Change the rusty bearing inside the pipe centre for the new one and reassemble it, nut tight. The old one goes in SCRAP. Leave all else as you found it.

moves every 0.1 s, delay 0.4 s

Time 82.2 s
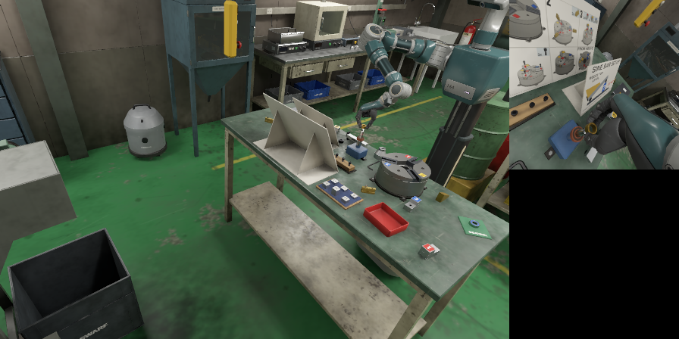C535 R641655577501600500418500557015t515530625i524559626m507560625r490542557l478541552e645570633

R499501488500503500500
R497505476500506500500
R496518466500508501500
R495531463500509501500
R495542462500510500500t502514496r500501500
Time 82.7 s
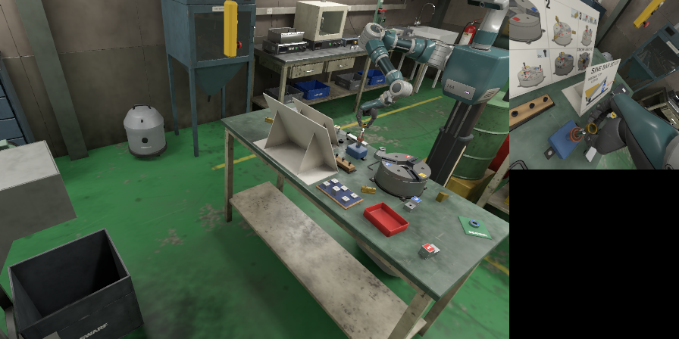C535 R641655575501600500419501558015t515530625i524559626m507560625r490542556l478542551e644570631

R495546464500509500500t502515496i499493498m499495498
R497546468500508500500t502516495i499492497m499494498
R497542473500507501500
R499534482499504501500i498491497
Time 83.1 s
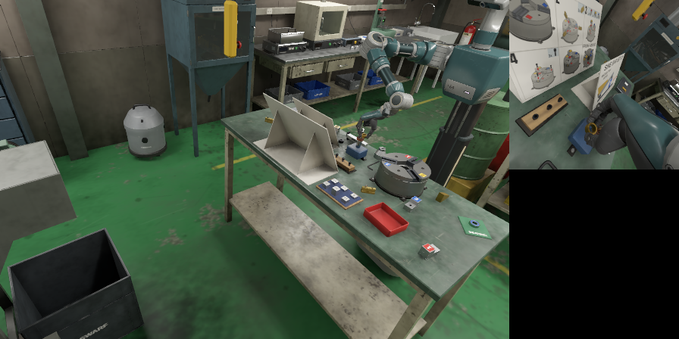C535 R639667560501600500427500569015t515530625i524559626m507560625r490542556l478542551e644580613

R500526492
R501520498e504523498
R501517500e503521501
R501516501
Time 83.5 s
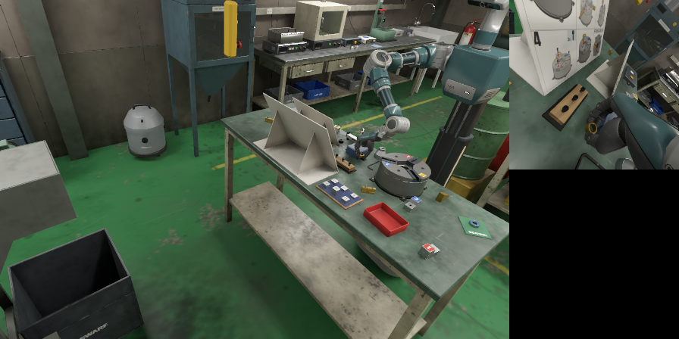C535 R637685548501600500434500575014t515531624i524560626m506561625r490543556l478542551e648594599

R501514500
R502509499
hold
hold
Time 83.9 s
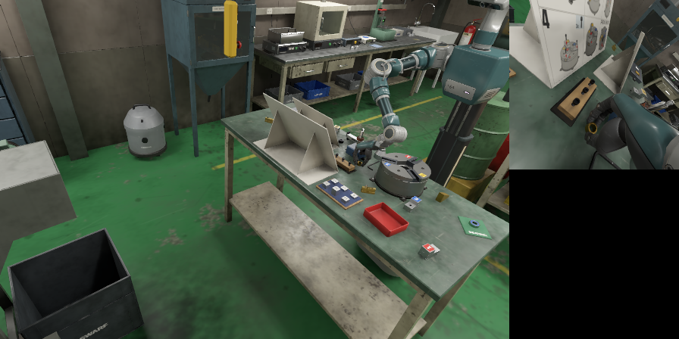C535 R637693548501600500434501575014t515531624i524560626m506561625r490543556l478542551e650602599

R502502500t501508498i499496499m500497499
R502501499t500501500i500501500m500499500
Rt500499500m500501500
R502498500t500499500i500502500m500502500
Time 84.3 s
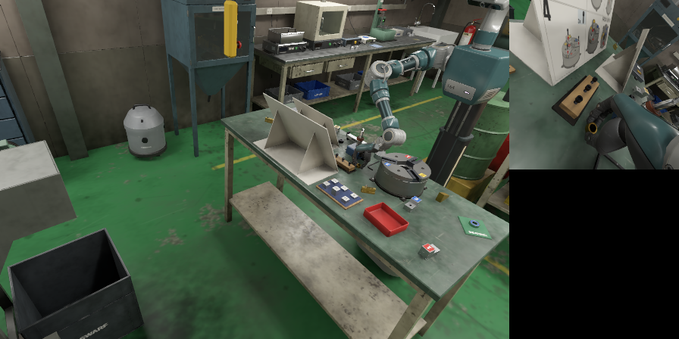C535 R637694548500600500434500575014t515531624i524560626m506561625r490543556l478542551e650603598

R501488501t500498500i500502500m500502500
R501474502t500498500i500503500m500503500
R503460511500498500500t500492500i500509500m500508500r500498503l501498502
R506452522500495500500t500488500i500514500m500513500r500497504l500499502
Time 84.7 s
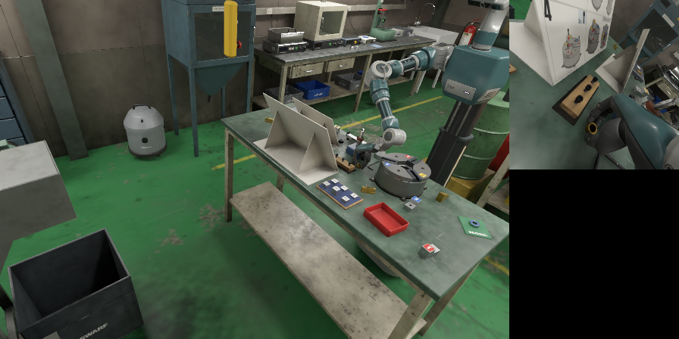C535 R637694548500600499434501575018t515529625i524561626m506562626r490543556l478542551e650603598

R506448529500493500500i500512500m500512500r500498507l500499504
R506447532500491500500l500499503
R507447534501491500500r500500504l501498504
R508452535501491499500l501499503
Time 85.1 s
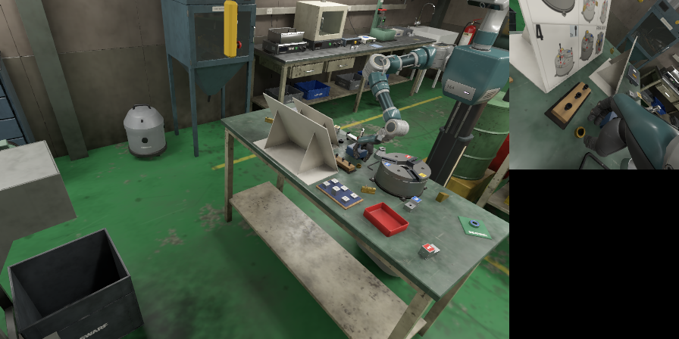C535 R638677554500600499431501572039t515519625i524573626m506573626r490540559l478541553e646592606

R508468535501491499500r500500502l501499503
R507487533500492500500
R505506520500495500500l500500502
R502518507
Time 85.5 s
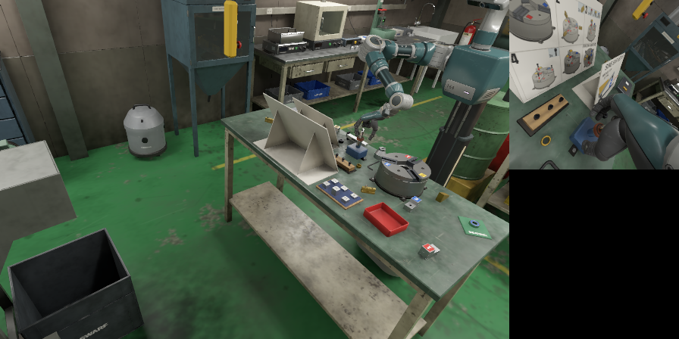C535 R640656569500600499422501562047t514516625i524577626m506578626r490540565l479539557e643576624

R501523500
R501523498
R502522499
R503522501
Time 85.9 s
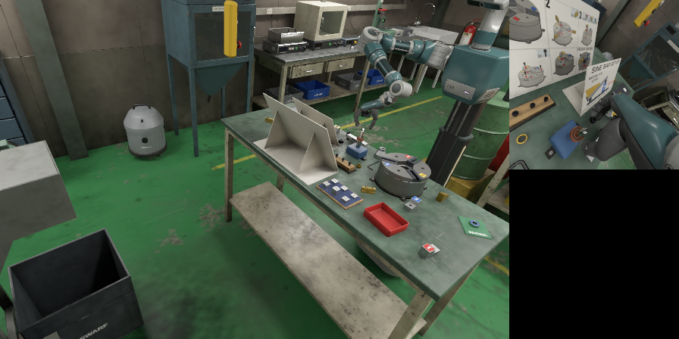C535 R641658577501600499418501557047t514516625i524577626m506578626r490540566l479539560e644576634

R502521500
R501519499
R501511500
hold
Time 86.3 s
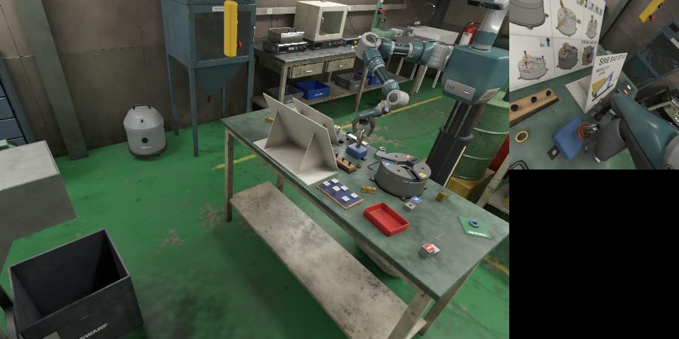C535 R641668577501600500418501557047t514516625i524577626m506578626r490540566l478539560e643581632

R502500500
hold
hold
hold
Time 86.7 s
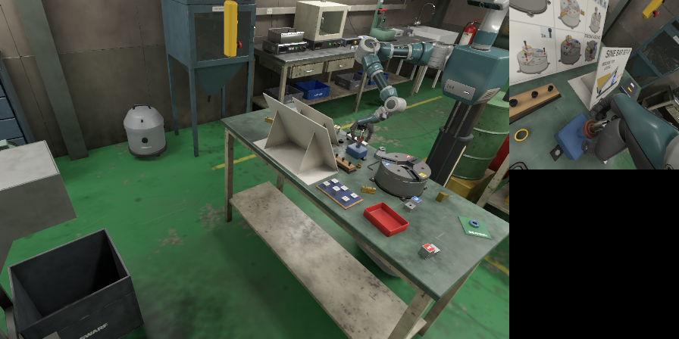C535 R641673577501600499418501557047t514516625i524577626m506578626r490540566l478539560e643585631

R501499499t501506500i500494500m501494500
hold
Rt500505500i500494500m500494500
Rt500505500i500494500m500494500
Rt500504500i500493500m500494500
Rt500500499i500493500m500494500
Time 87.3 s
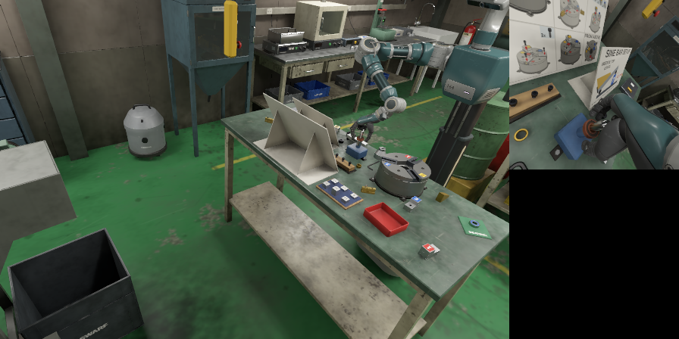C535 R641673577501600499418501557041t515519625i524574626m506575626r490540566l478539560e643585631

Rt500502499i500498499m500499499
Rt501515497i499493498m500494497r500500499l501500499
Rt502529492i498488496m499488495r500500497l501500497
Rt504537486i497483494m499483493
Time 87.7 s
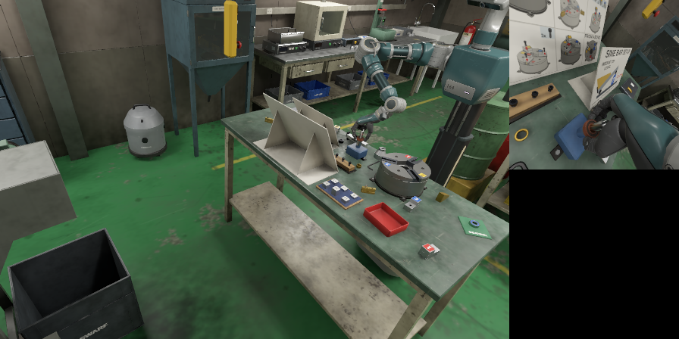C535 R641673577501600499418501557030t515523625i524567626m507568626r490540566l478539560e643585631

Ri497482494r500500497l501500497
Rr500500497l501500497
R501498500
R501497500t503535486i497481493r500500497l500500498
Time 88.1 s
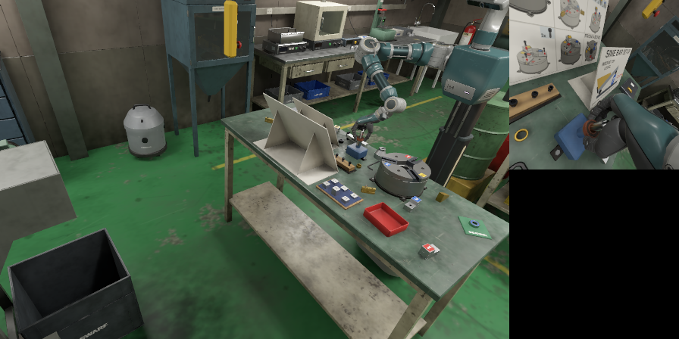C535 R641673577501600499418501557027t515525624i524566625m506567625r490540564l479539558e643585631

R501496500
R501495500r500501497l500501498
R501493499
R501491499
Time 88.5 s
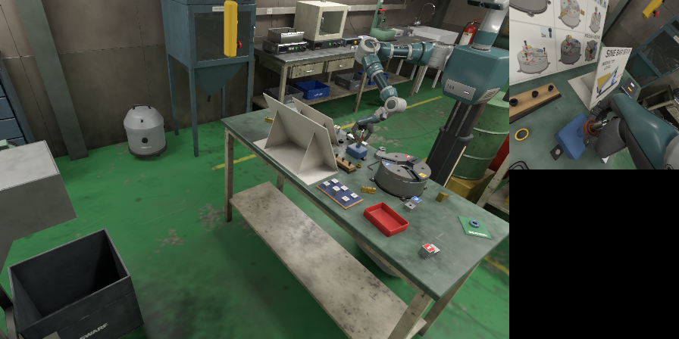C535 R642673577501600499418501557026t516525624i524566626m506567625r490540561l479539555e643585631

R501490499r500501499l500501499
R501490500
R501490500
R501486500r499501499l500501499
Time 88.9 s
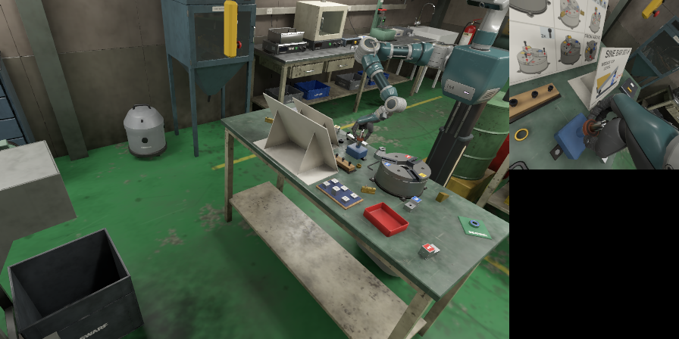C535 R641672577501600499418501557026t515526624i525566625m506567625r490541558l479540552e643584631

R501484500
R501483499e501487501
R501483499e501487502
R501483499
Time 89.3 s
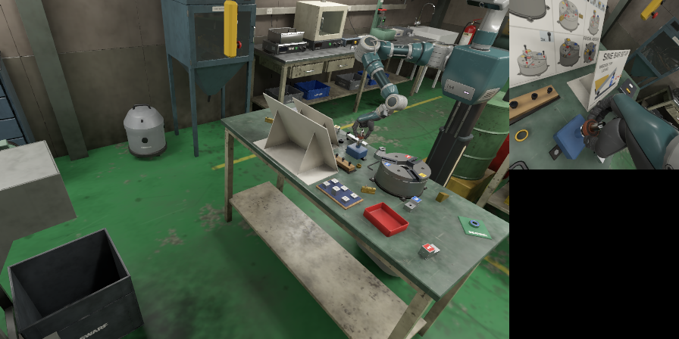C535 R641669577501600499418501557026t515525624i525566625m506567625r490541557l478541552e643582632

R501483500
R501482500
R502485500
R502487499
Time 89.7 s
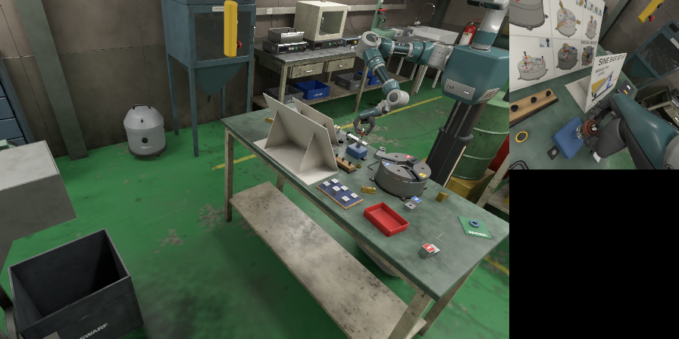C535 R641664577501600499418501557026t514525624i525565625m506567625r490542556l478542551e644578633

R501493499
hold
hold
hold
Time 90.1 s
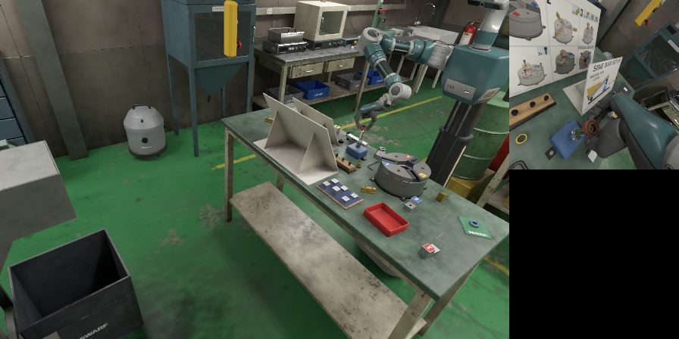C535 R642657577500600499418501557026t514526624i525565625m506567625r490542556l478542551e644574634

hold
hold
R495496499497504504500t506534486i496481493r500501499
R488494498492509509500
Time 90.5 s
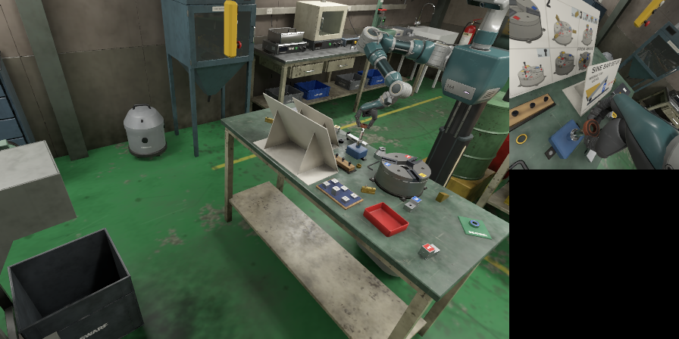C535 R641656577501600499418501557026t514526624i525565625m506567625r490542556l478542551e644574635

R481498497487513515500
R477504496484516518500
R474508495483518520500
R474509495484517519500
R480507496487513515500
R487504497491509510500
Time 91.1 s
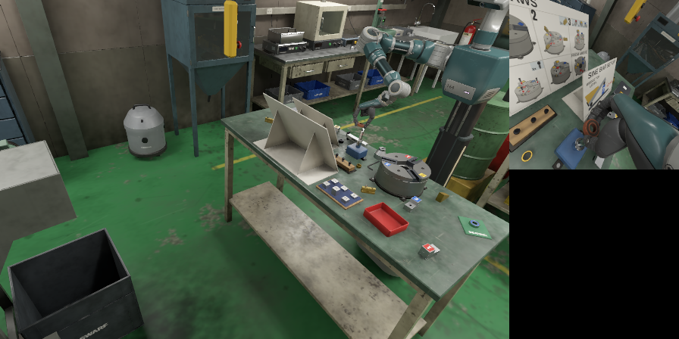C535 R634655575485598486427498568026t516526624i524566625m506567625r490543556l478542551e644576637

R494501498495505506500
hold
hold
hold
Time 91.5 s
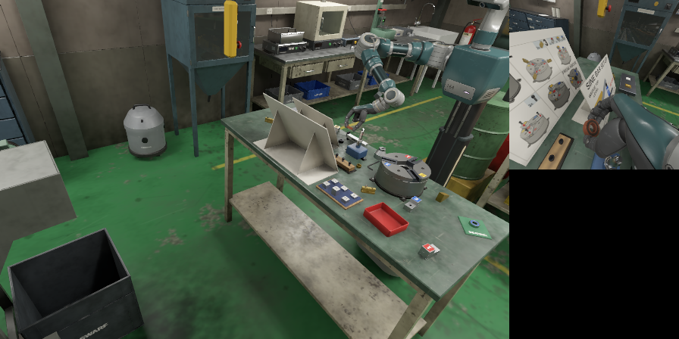C535 R622658572457586471445500584026t516526624i524566625m506567625r490543556l478542551e644583636

Rt503534487i497480493 B501501503
B504504513
B508509528
B513514544
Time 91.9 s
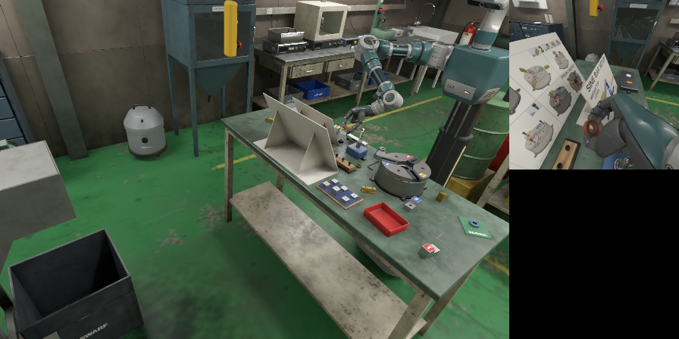C535 R622658572455584471446501584026t516526624i524566625m506567625r490543556l478542551e643583635

R501500497 B517519556
B520522565
B521524570
B521525573
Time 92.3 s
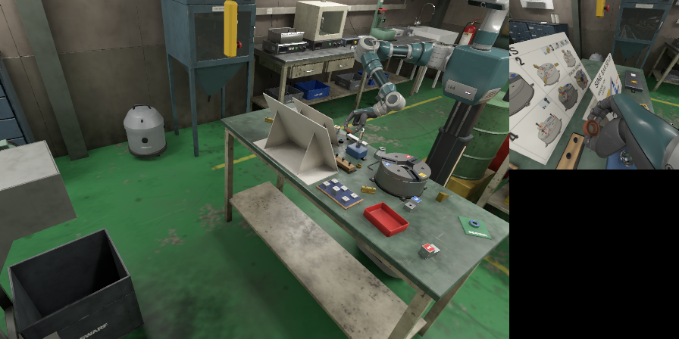C535 R623658558457584467440501580026t515526624i525566625m506567625r490543556l478542551e640583622

B521525573
B520524571
B519521564
B516518555
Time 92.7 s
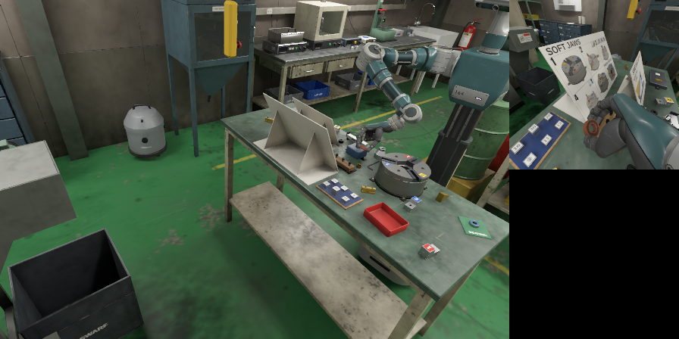C535 R631658518465584460425501567026t515526624i525566625m506567625r490543556l478542551e635583584

B512514542
B508509529
B504504514
hold
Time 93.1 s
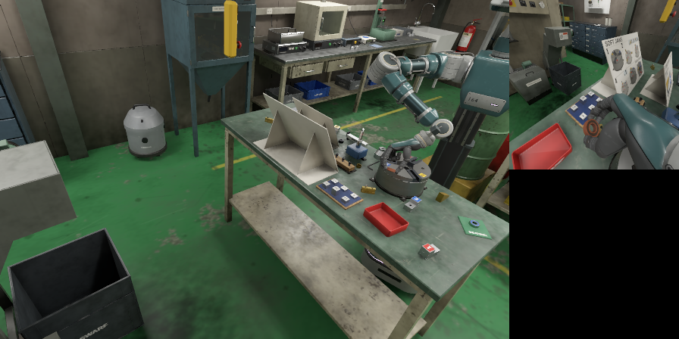C535 R646658482473584454414500551026t515526624i525566625m506567625r490543556l478542551e637583549

hold
hold
hold
hold
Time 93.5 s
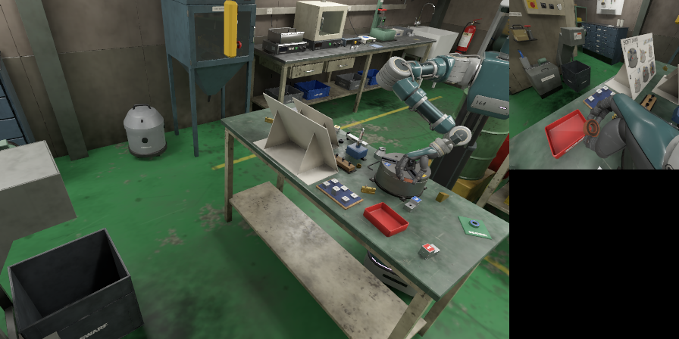C535 R652658473476584452411501546026t515526624i525566625m506567625r490543556l478542551e639583539

hold
hold
hold
R496506494503502498500
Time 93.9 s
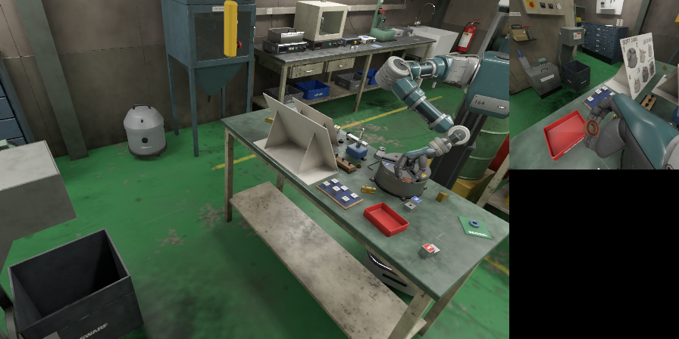C535 R652658473476584452411501546026t515526624i525566625m506567625r490543556l478542551e639583539

R490514487507505495500
R483522479511509492500
R478528475514511489500
R476530473515511488500
R476530473515511489500
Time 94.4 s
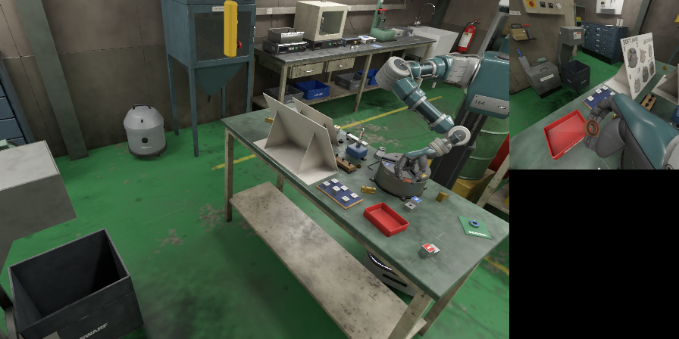C535 R649661471477587457413501549026t515526624i525566625m506567625r490543556l478542551e640584537

R479528476513510491500
R482528481510508493500
R488525489506505495500
R495521496
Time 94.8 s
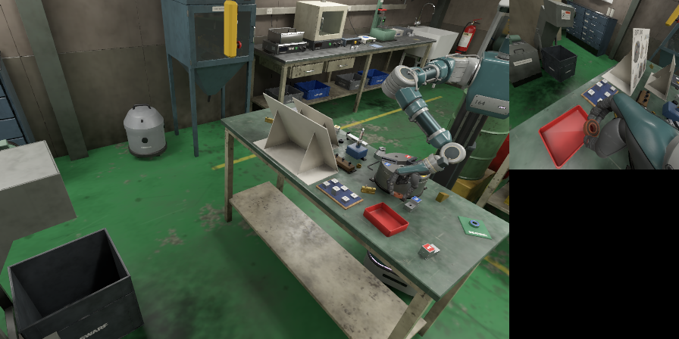C535 R641672461485596477421502561026t515526624i525566625m506567625r490543556l478542551e647592524

R499518500
R501517501
R501517501
R501516501
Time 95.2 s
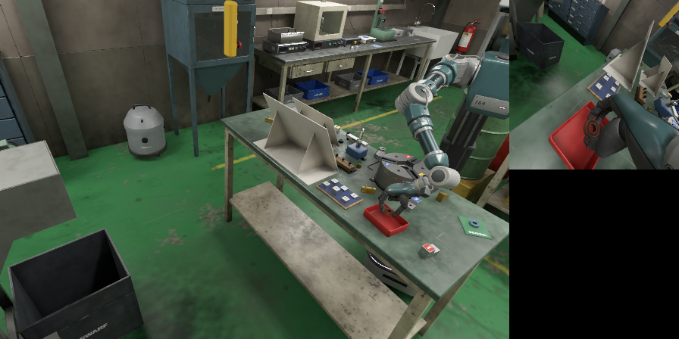C535 R635684454494600492428501569026t515526624i525566625m506567625r490543556l478542551e657602515

R501511501
R501504501
Rt505535486i496480492
hold
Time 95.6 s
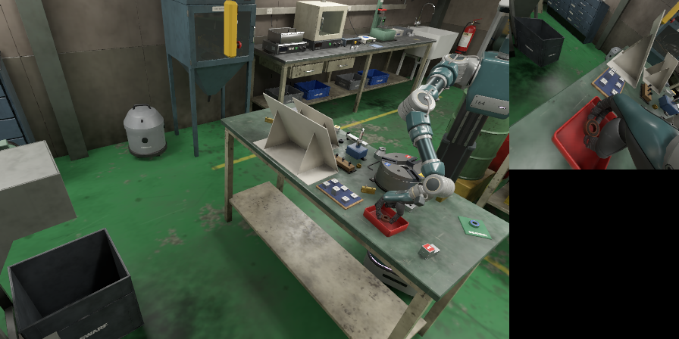C535 R635693454494599492428501569026t515526624i525565625m506567625r490543556l478542551e660607514

Rt505534487i497481493m500486495
Rt502517495i499491497m500493498
R502502500t499500500i501500500m500500501
R502501500t500499500i500501500m500501500
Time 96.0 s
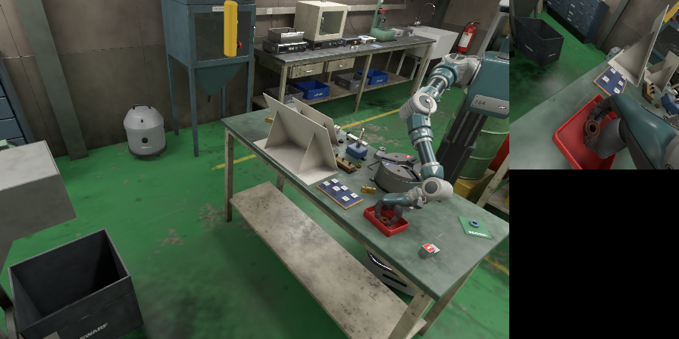C535 R635693454493599492428501569026t515525624i524565625m506566624r490543556l478542551e660607514

R502500500t500499500i500502500m500502500
Rt500499500i500502500m500503500
Rt500498500i500503500m500504501
R502492501t500492500i499508500m501511501r500499502l500499501
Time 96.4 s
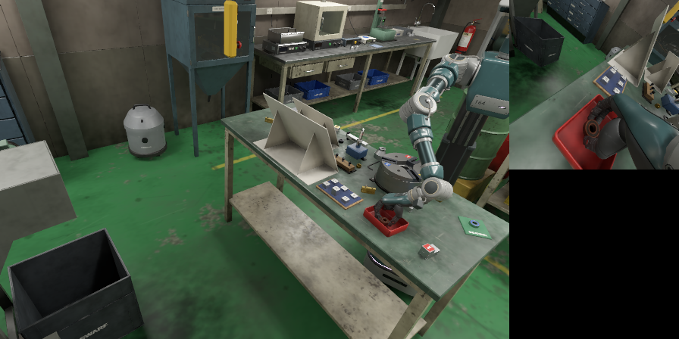C535 R635693454493599492428501569029t515523624i525566625m505566624r490543556l478542551e660607514

R502481501m501512501r500498506l501498505
R511471501500496500500t500497500m501507501r500499504l500498504
R526468501501488500500t500501500m500499500r500499507l501498504
R542474500502479500500l501499504
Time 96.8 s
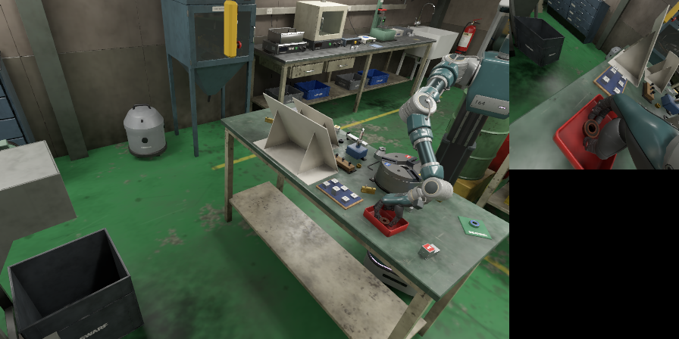C535 R635692454493599492428501569037t515520624i524571625m506572625r490542556l478542551e660606514

R555485500502473500500r500500504l501500504
R561493500502470500500t500501500r500500502
R562497500503469500500
R563498499503469499500
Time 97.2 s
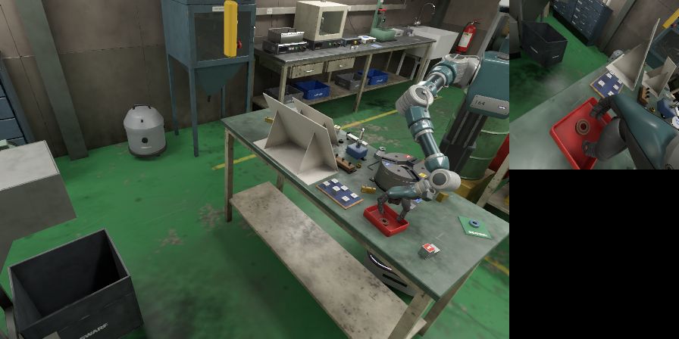C535 R642682455494599492420500560045t515517624i524576625m506578625r490540563l478539556e654597517

R563500500503469499500
R562501500502469499500
R562502500502469499500e513510489
R562502500502469499500e515512488
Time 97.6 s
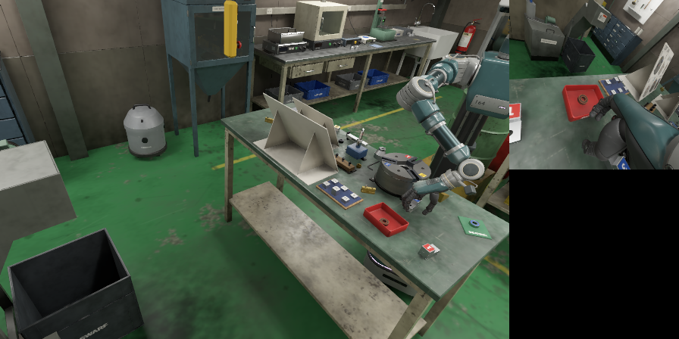C535 R667679455497600494402498520044t515517624i524576625m506576625r490540566l479539559e656593514

R562501500502470499500
R560500500502472500500
R555499500502475500500
R544499500501480499500
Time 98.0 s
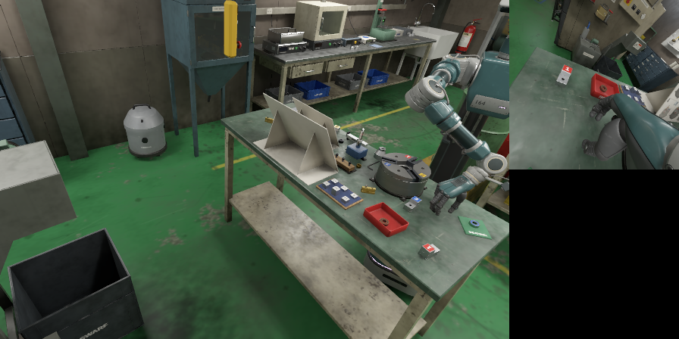C535 R696680456500600497405499469044t515518624i524576625m506576625r490540566l479539559e662595509

R532499500501486499500
R518500500500492500500
R508500500500496500500
hold
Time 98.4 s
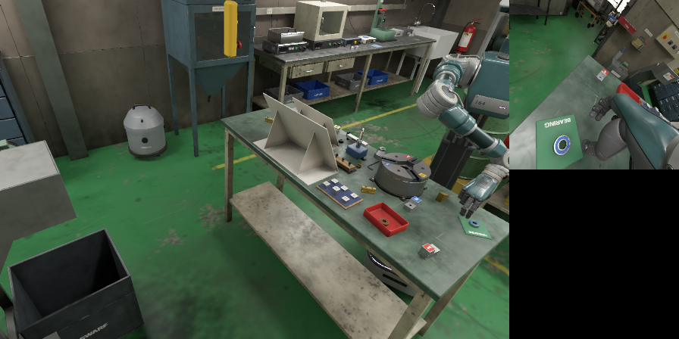C535 R717680457500600500421500439044t515518624i524576625m506576625r490540566l479539559e671594502

hold
hold
hold
hold
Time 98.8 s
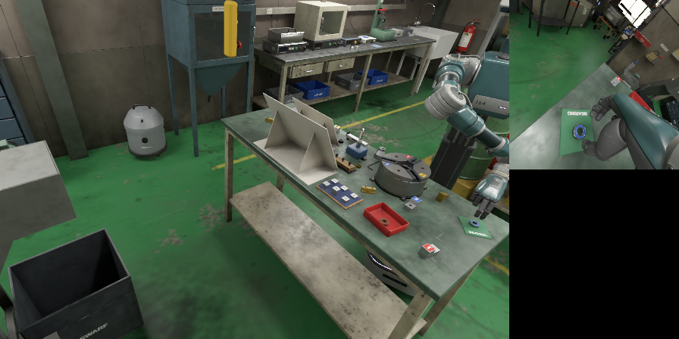C535 R724680457501600500428501430044t515518624i524576625m506576625r490540566l479539559e673594501

hold
R500500501
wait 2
R501501500t500499500i500501500
R501510500t500497500i500503500m500503500
R500520499
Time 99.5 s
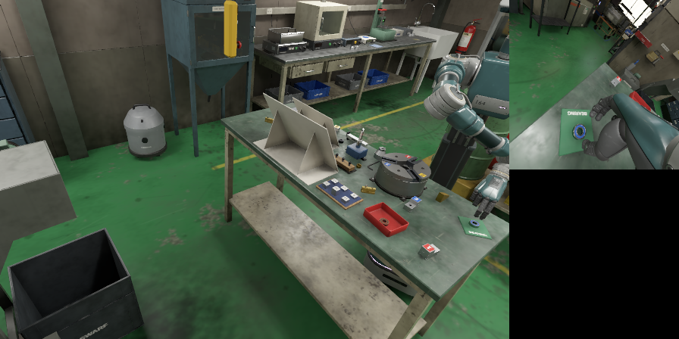C535 R723680457501600500428501430044t515518624i524576625m506576625r490540566l479539559e673594501

R500525499m500502500
R500524499
R501521500
R501517501
R501510501
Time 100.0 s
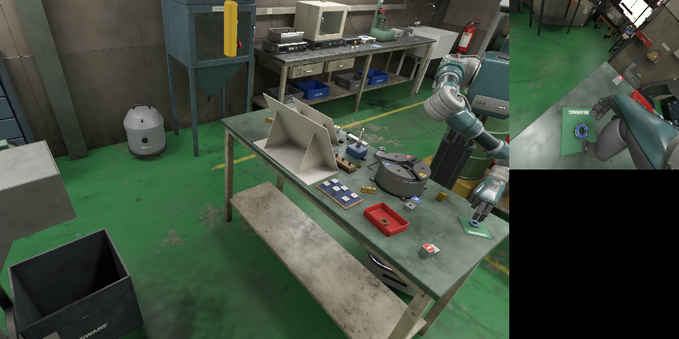C535 R723686456501600501428501430049t515515624i524578625m506579625r490540566l479539559e674598501

hold
hold
Ri501502500
Rm500501501
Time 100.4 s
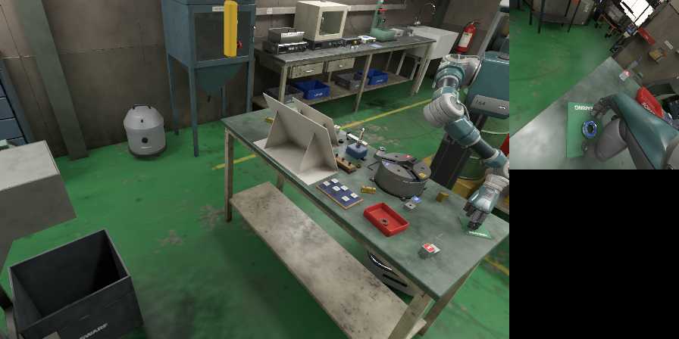C535 R723693456501600500428500431048t515515624i523578625m506578625r490540566l479539559e676602501

hold
Ri501503501
hold
R502503501m500502501
R503501501i501504501
R504500501
R503499500
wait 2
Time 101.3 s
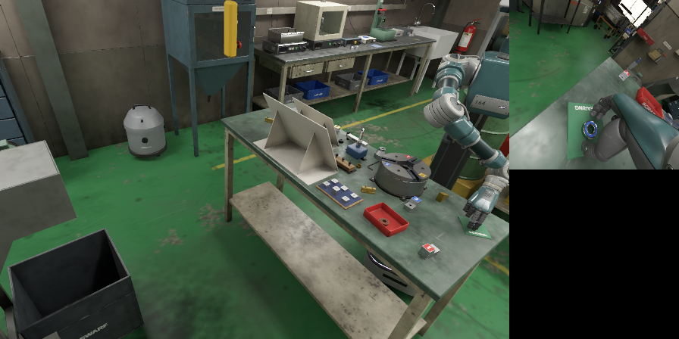C535 R723693456500600499428500431049t515515624i523578625m506578625r490540566l479539559e676602501

R501500501i500501499m500499500
Rt500503500i500497499m500497500
Rt500505500i500495500m500494500
Rt500505500i500495500
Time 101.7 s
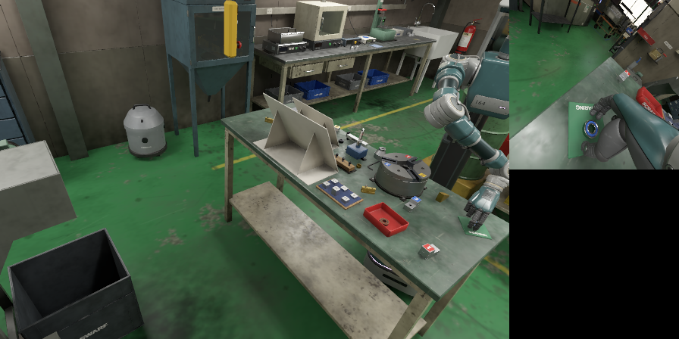C535 R724693456501600500428501431051t515515624i524581626m506580626r490540566l479539559e676602501

Rt500504500i500495500m500494500
Rt500504500i500494500m500494500
Rt500504500i500495500m500494500
Rt500504500i500494500m500494500
Rt500504500i500494500m500494500
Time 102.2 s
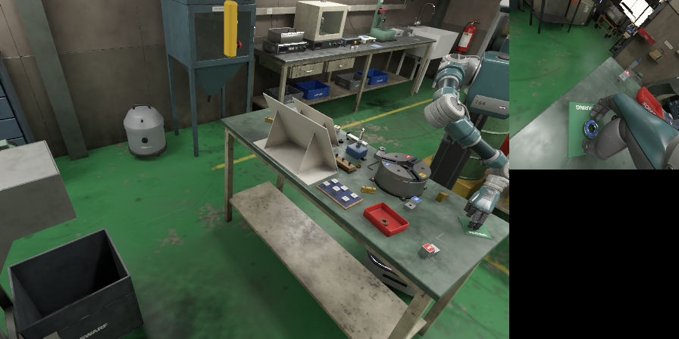C535 R724693456501600500428501430038t515520624i524574625m506573626r490540566l479539559e676602501

Rt500499500i500494500m500499499
Rt500504499i499498499m500497498
Rt501511498i499497499m500495498r500500498l500500499
Rt501515497i499496499m500494499r500500497l500500497
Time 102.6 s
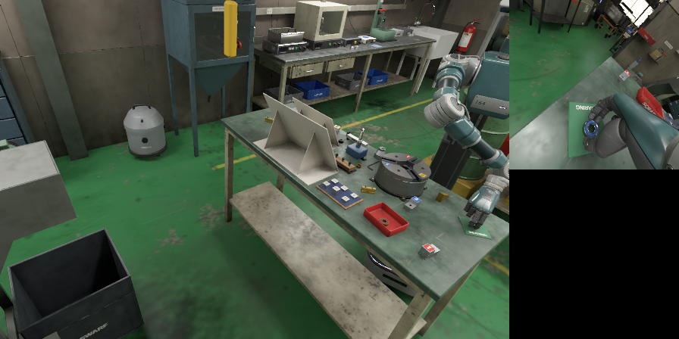C535 R724693456501600500428501430030t515523625i524568626m506569626r490540566l479539559e676602501

Ri499495499r500500497l501500497
R501497500i499494498m500493498r500500497
R501493500r500500497l501501498
R501484500l500500498
